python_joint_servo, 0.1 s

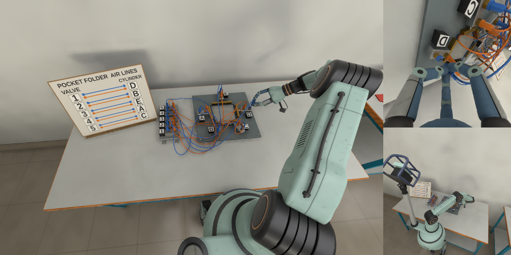R joints 36 63 66 44 77 -139, 541 -199 897, 13 70 -71, 10 70 71, 1, tips 0 -5 142, 10 3 144, -10 3 144. Torso joints 315. Base. Head -5 60. Camera 35 204 1551, 50 -4 -87, -9 -100 0
arm.servo_j([0.620, 1.092, 1.152, 0.763, 1.336, -2.426])
arm.gripper.move(0.001)
arm.move_thumb(0.000, -0.005, 0.142)
arm.move_index(0.010, 0.003, 0.144)
arm.move_middle(-0.010, 0.003, 0.144)
torso.move(0.315)
base.move(0.000, 0.000, 0.000)
head.move(-0.087, 1.046)

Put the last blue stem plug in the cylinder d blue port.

arm.servo_j([0.620, 1.104, 1.143, 0.763, 1.336, -2.426])
arm.gripper.move(0.000)
arm.move_thumb(0.000, 0.001, 0.139)
arm.move_index(-0.007, -0.002, 0.134)
arm.move_middle(0.007, -0.002, 0.135)
